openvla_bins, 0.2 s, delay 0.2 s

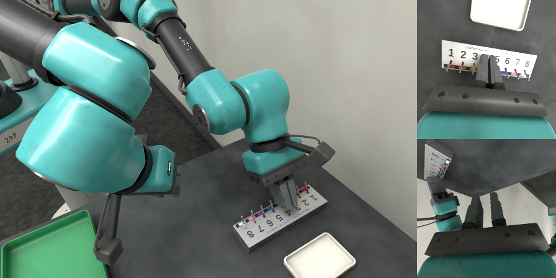R -65 70 445, 34 35 87, -94 9 33, 17. L 138 107 514, 29 93 21, -87 35 -34, 2. Camera 467, -6 -77 -64

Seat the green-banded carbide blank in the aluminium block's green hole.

128 128 128 128 128 128 46 128 128 128 128 128 128 35
